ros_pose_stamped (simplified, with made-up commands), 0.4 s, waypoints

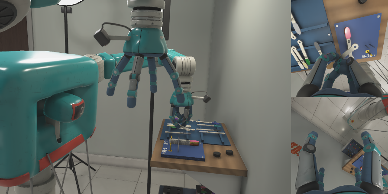R 405 -141 257, 0 0 -100, 0 100 0, 126, tips 0 -73 123, 72 0 123, 0 72 123, -72 0 123. L 424 266 69, 2 1 -100, 66 -75 1, 0, tips 0 -12 107, 10 0 123, 0 16 79, -10 0 122. Base. Camera 546 -604 355, -28 94 -21, 96 29 3
right_pose: {position: {x: 0.4046, y: -0.1412, z: 0.2573}, orientation: {x: 0.000, y: -1.000, z: 0.000, w: 0.001}}
right_gripper: {position: 0.1261}
right_thumb: {thumb_x: 0.0000, thumb_y: -0.0726, thumb_z: 0.1232}
right_index: {index_x: 0.0724, index_y: 0.0000, index_z: 0.1233}
right_middle: {middle_x: 0.0000, middle_y: 0.0724, middle_z: 0.1233}
right_ring: {ring_x: -0.0724, ring_y: 0.0000, ring_z: 0.1233}
left_pose: {position: {x: 0.4240, y: 0.2663, z: 0.0687}, orientation: {x: 0.935, y: 0.353, z: 0.008, w: 0.000}}
left_gripper: {position: 0.0000}
left_thumb: {thumb_x: 0.0000, thumb_y: -0.0115, thumb_z: 0.1067}
left_index: {index_x: 0.0099, index_y: 0.0000, index_z: 0.1229}
left_middle: {middle_x: 0.0000, middle_y: 0.0158, middle_z: 0.0786}
left_ring: {ring_x: -0.0102, ring_y: 0.0000, ring_z: 0.1224}
base: {forward: 0.0000, left: 0.0000, turn_left: 0.000}

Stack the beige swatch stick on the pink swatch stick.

right_pose: {position: {x: 0.4045, y: -0.1412, z: 0.2572}, orientation: {x: 0.000, y: -1.000, z: 0.000, w: 0.000}}
left_pose: {position: {x: 0.4332, y: 0.2566, z: 0.0687}, orientation: {x: 0.999, y: -0.039, z: 0.015, w: -0.003}}
left_thumb: {thumb_x: 0.0000, thumb_y: -0.0141, thumb_z: 0.1038}
left_index: {index_x: 0.0063, index_y: 0.0000, index_z: 0.1215}
left_middle: {middle_x: 0.0000, middle_y: 0.0173, middle_z: 0.0798}
left_ring: {ring_x: -0.0055, ring_y: 0.0000, ring_z: 0.1204}
base: {forward: 0.0007, left: 0.0000, turn_left: 0.000}
